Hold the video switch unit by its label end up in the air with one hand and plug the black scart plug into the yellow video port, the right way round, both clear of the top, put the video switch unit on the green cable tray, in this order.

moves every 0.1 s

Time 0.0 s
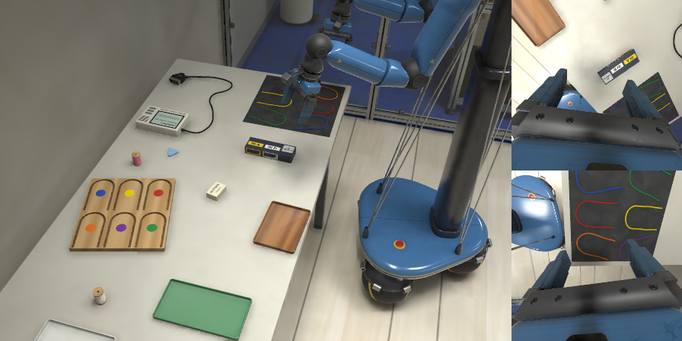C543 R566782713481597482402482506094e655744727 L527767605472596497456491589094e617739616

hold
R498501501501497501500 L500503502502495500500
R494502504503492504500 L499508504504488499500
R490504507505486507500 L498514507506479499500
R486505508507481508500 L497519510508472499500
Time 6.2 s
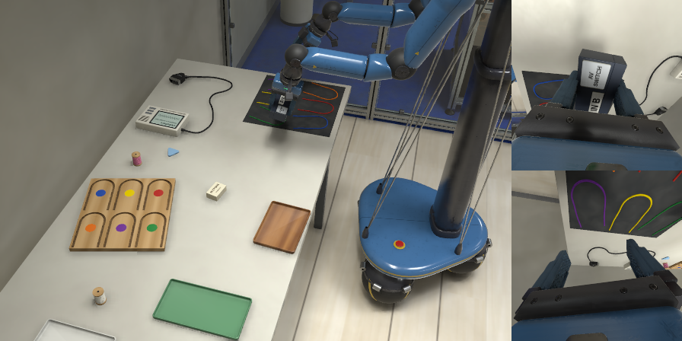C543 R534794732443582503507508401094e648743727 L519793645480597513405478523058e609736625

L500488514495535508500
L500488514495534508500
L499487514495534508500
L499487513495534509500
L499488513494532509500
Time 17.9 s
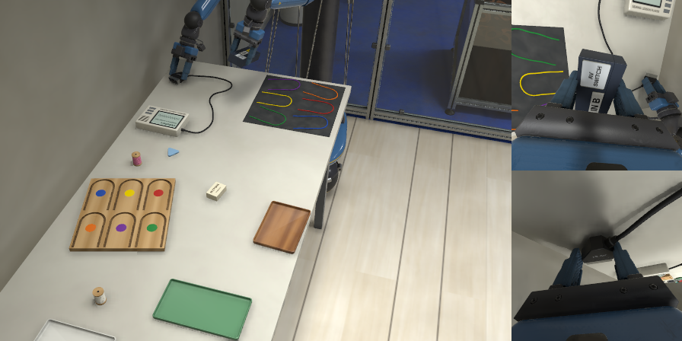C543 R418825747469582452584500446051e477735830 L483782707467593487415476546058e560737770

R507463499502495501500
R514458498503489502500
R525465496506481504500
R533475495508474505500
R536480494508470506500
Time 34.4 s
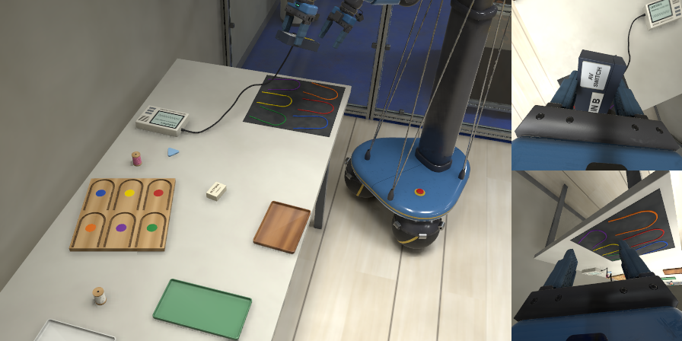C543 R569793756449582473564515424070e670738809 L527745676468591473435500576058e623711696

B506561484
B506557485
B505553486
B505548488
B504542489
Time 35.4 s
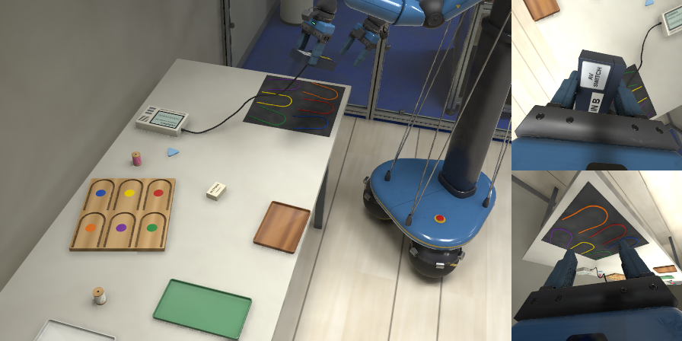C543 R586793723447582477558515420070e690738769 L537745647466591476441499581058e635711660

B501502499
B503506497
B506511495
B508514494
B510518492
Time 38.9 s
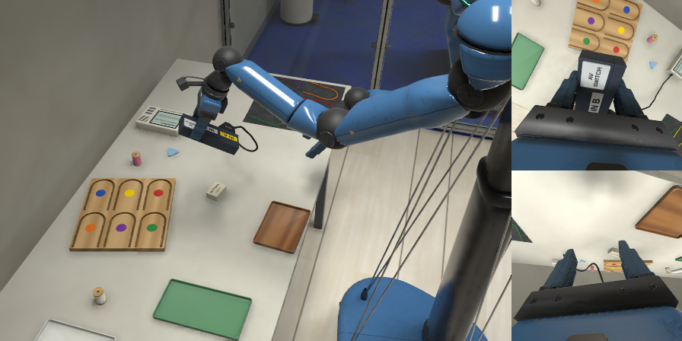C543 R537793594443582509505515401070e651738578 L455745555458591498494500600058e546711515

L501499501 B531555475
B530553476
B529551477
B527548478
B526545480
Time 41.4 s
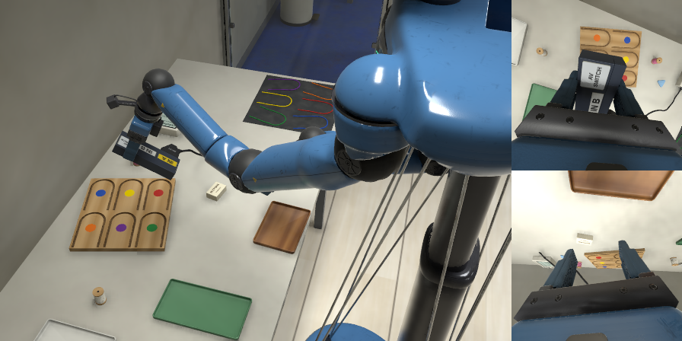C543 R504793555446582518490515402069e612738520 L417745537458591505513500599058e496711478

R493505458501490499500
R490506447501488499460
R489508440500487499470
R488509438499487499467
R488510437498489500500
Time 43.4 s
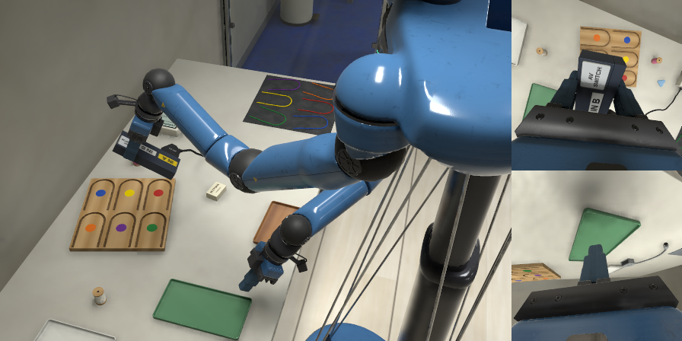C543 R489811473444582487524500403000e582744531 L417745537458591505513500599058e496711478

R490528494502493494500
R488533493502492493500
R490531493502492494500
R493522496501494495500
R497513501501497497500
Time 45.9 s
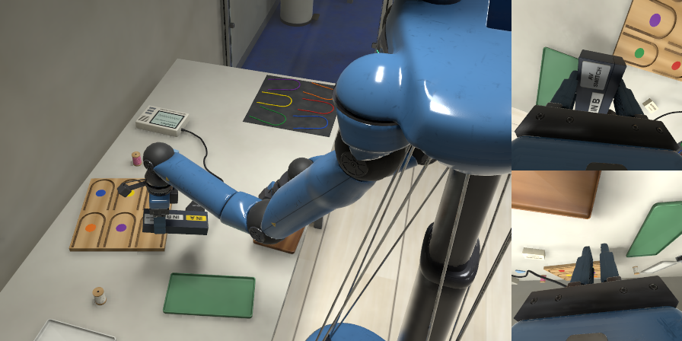C543 R498804528447585502501502400023e607740533 L435785505491600503488496599058e506729458

R512484545497518504540 L517546470500492490500
R510486538497517504540 L516543473499492491500
R508489530497514503540 L514537476499494493500
R507493523498511502535 L512531480499495494500
R504496513499506502500 L509523485499496495500
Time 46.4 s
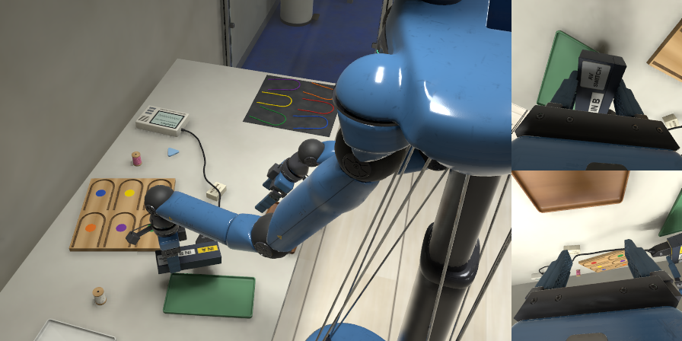C543 R503798545444582511476496403094e613738525 L443807492504600501474500597058e508732451

L506516489500497496500
L504509493
L502502498500500499500
hold
hold
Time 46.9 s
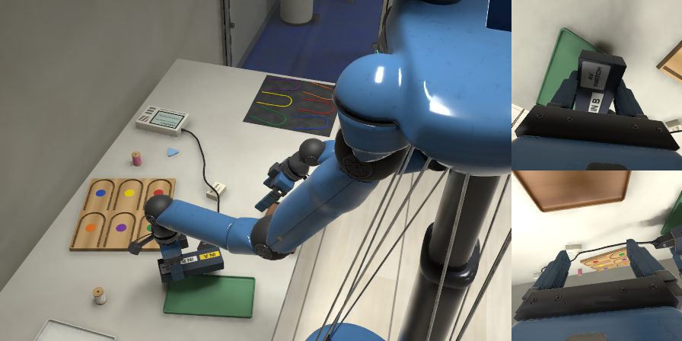C543 R503798545443582511475496403094e614738524 L444810490506600502471500596058e508733450

L503503495500502499500
L506508491
L509511488500502499500
L509512487500503499500
L509512487
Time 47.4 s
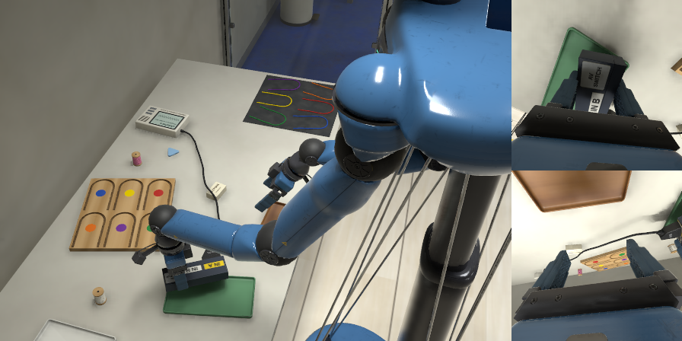C543 R503798546443582511475496403094e614738524 L447816485507600502473500596058e511734448

R500499500 L509512487499503499500
L509512488499504499500
L507512490
L505513493
L503513497
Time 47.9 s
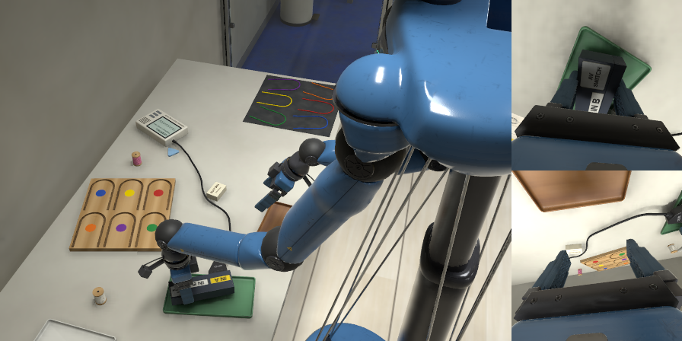C543 R503798545443582511475496403094e614738524 L451823480508600501476501597058e513736445

L502511499
L501508500
hold
L500502500
L500501500499501501500
hold
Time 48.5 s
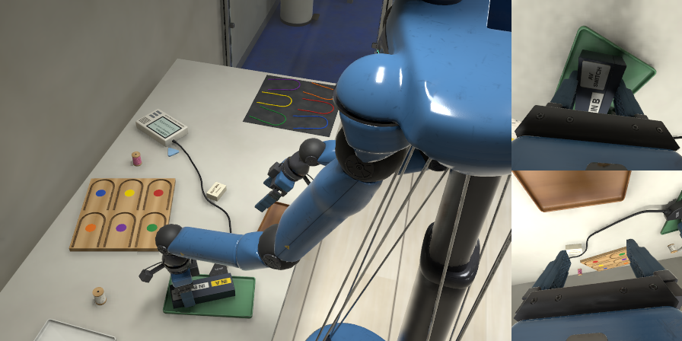C543 R503798545443582511475496403094e614738524 L451826480509600502477500597058e512735446

hold
L500500499500501500511
L500498499
L500490499
L499481500
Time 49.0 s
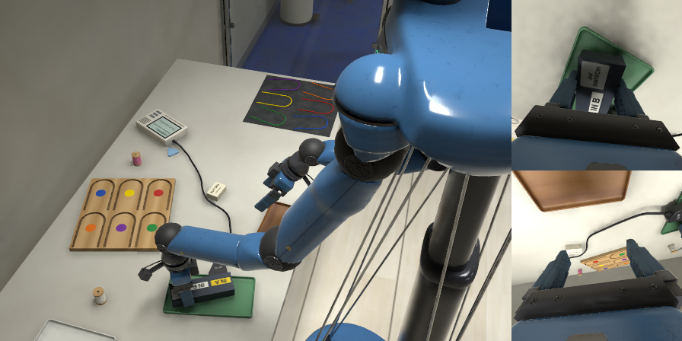C543 R503798546443582511475496403094e614738524 L451823480509600502477500597067e513736445

L500471497
L500463494500500500509
L501460492
L503460490499500499508
L503465489
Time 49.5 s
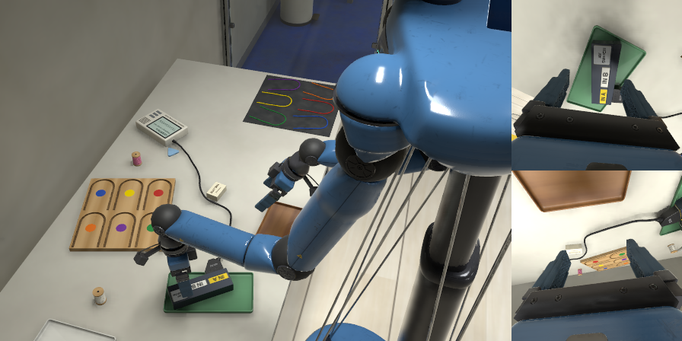C543 R503798545443582511475496403094e614738524 L452805476508600502477500597086e519739441

L502470491500500500508
L502476493
L502482495
L501490497
hold
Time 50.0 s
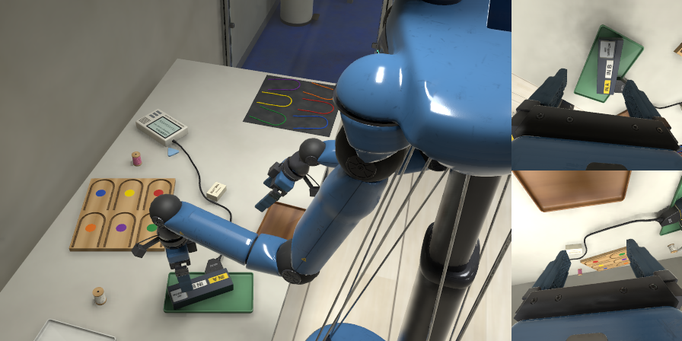C543 R503798545443582511475496403094e614738524 L453793473508600502477500597094e521739440

hold
hold
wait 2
L500500501
L499500501
hold
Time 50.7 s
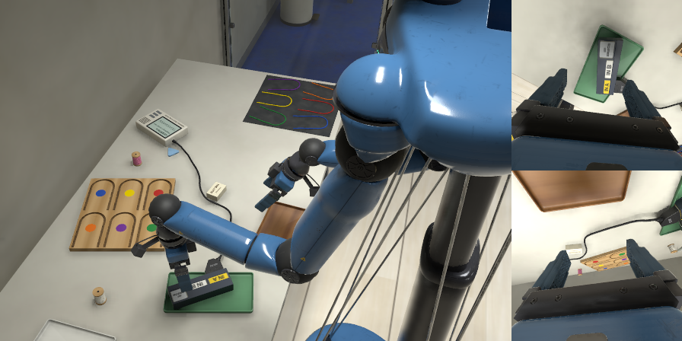C543 R503798546443582511475496403094e614738524 L452793473508600502477500597094e520739440

hold
hold
L500510503500498500494
L499521506500496500488
L497530509500495500500
L496535510500494500486
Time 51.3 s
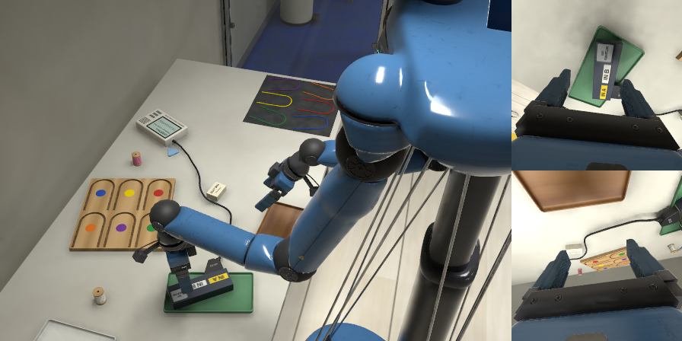C543 R503798545443582511475496403094e614738524 L452802476509600502472501596082e519739441

L497538511500493500500
L497537510501493500500
L498533507501495500500
L500528505
L501522503500499501500
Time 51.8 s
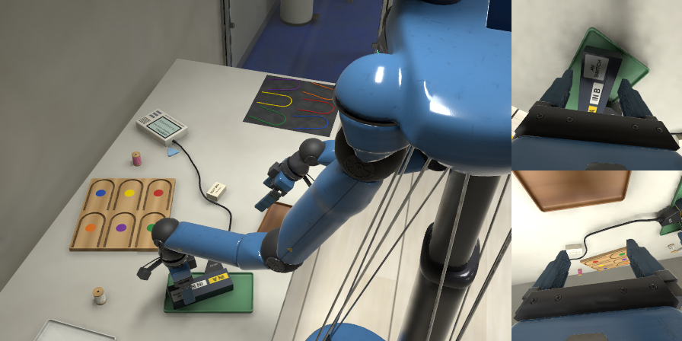C543 R503798546443582511475496403094e614738524 L450821480509600503463501593076e513736445

L501517502
L501509501
hold
hold
L500500499500500500460
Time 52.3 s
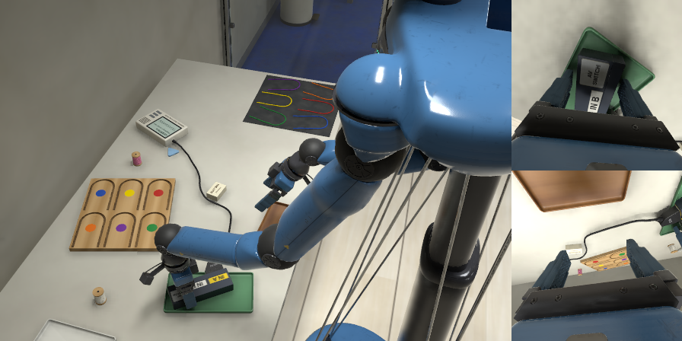C543 R503798546443582511475496403094e614738524 L451826481509600503463500593076e511735446

L500500500500500500460
L500500500500500500460
L500500500500500500460
L500500500500500500460
L500500500500500500490
L500500499500499500490
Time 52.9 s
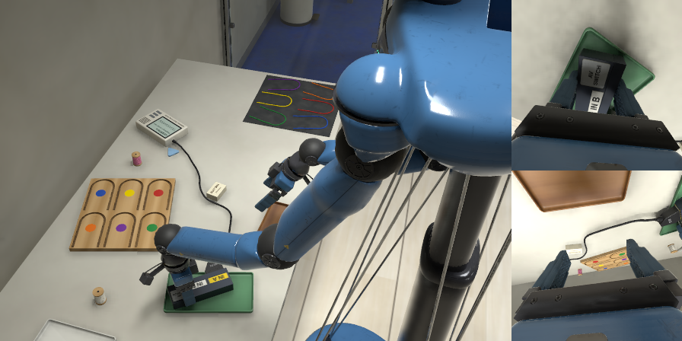C543 R503798546443582511475496403094e614738524 L451826481509600503463500593058e511735446

L497500496500498500490
L493500493500496500500
L490500492500495500500
L490501492500494500500
L491501492500495500500
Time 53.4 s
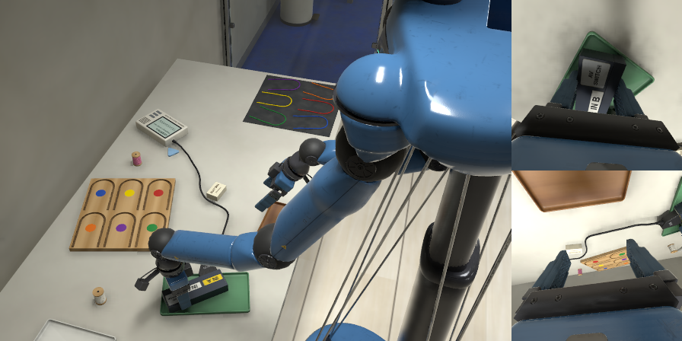C543 R503798546443582511475496403094e614738524 L448826478509600504457500590058e509734445

L493501493499496500500
L495501496
hold
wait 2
L500500500500500500511
L500499500
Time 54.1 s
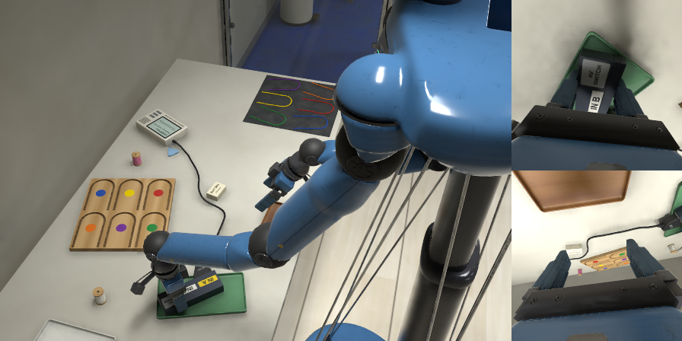C543 R503798546443582511475496403094e614738524 L445825476509600504452500588058e507733445

L500491499
L499482499
L499471497
L501463494500500499508
L502460490
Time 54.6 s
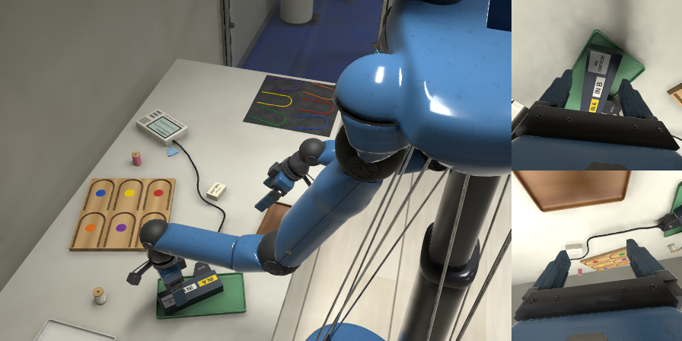C543 R503798546443582511475496403094e614738524 L445814474509600504452500588077e511736443

L503460489500500500509
L503464489
L503470491500500499508
L502477493
L501483495
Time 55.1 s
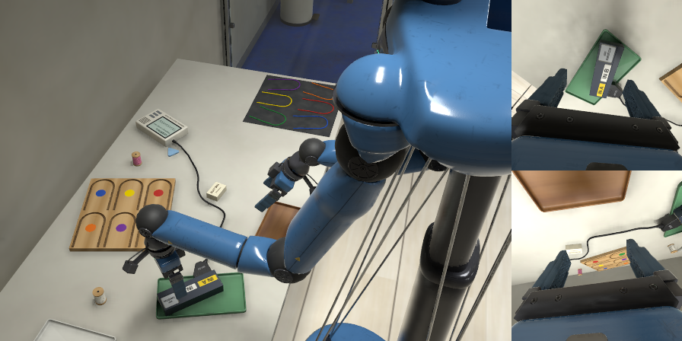C543 R503798545443582511475496403094e614738524 L446796469509600505452500588094e516738439

L501490497
hold
hold
hold
hold
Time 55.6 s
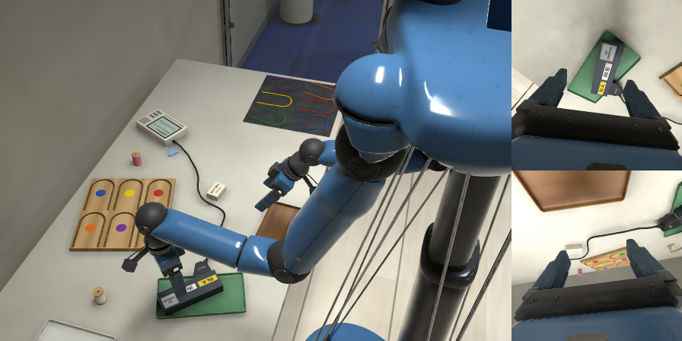C543 R503798546443582511475496403094e614738524 L446793468509599504452500588094e516738439

hold
hold
hold
hold
hold
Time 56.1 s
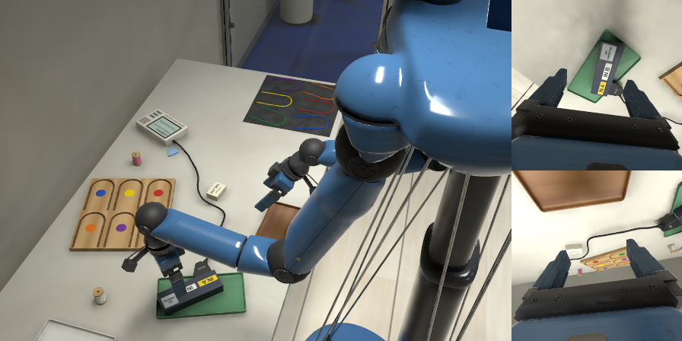C543 R503798546443582511475496403094e614738524 L446793468509599504452500588094e516738439

done
